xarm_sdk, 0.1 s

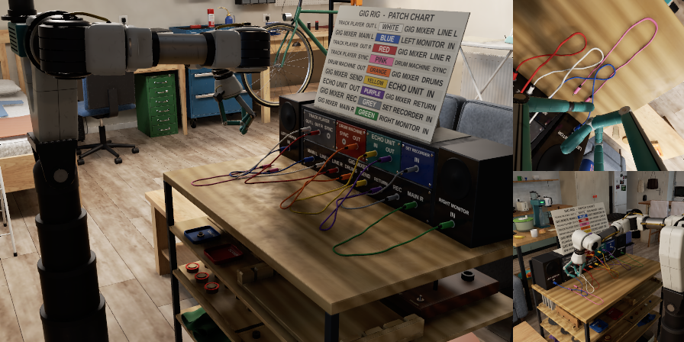R 572 119 102, 26 -2 -97, -22 97 -8, 35, tips 0 -15 167, -37 -22 123, -12 8 167. Base. Camera -212 -1421 569, 45 84 -31, 88 -48 -2
arm.set_servo_cartesian([571.7, 118.5, 102.1, -175.5, 14.3, -166.1])
arm.set_gripper_position(172)
arm.move_thumb(0.0, -14.6, 167.5)
arm.move_index(-37.2, -21.7, 122.7)
arm.move_middle(-12.3, 7.5, 167.1)
base.move(0.0, 0.0, 0.0)

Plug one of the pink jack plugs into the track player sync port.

arm.set_servo_cartesian([514.7, 117.8, 81.1, -178.4, 9.0, -175.8])
arm.move_thumb(0.0, -14.7, 167.1)
arm.move_index(-38.2, -22.1, 122.0)
arm.move_middle(-12.2, 7.5, 167.2)
base.move(0.0, -0.1, 0.0)
